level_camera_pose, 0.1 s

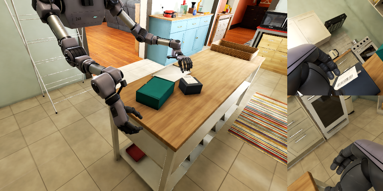R 5 472 459, 76 62 22, -3 36 -93, 34, tips 15 22 124, 23 72 125, 5 72 125, -13 72 122, -33 73 109. L 326 493 1028, 17 70 -69, -17 71 68, 28, tips 15 -26 124, 22 -69 125, 5 -70 125, -13 -69 121, -33 -70 110. Base. Camera 592, 3 58 81, 100 -5 0
R501618365576562522497536407034t500500500i500500500m500500500r500500500l500500500 L581623507517570431483571568028t500500500i500500500m500500500r500500500l500500500 B500500500

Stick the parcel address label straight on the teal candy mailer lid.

Rm500499500l500499500 L582627504517571431483571568027t500501501i500501500m500502500l500501500
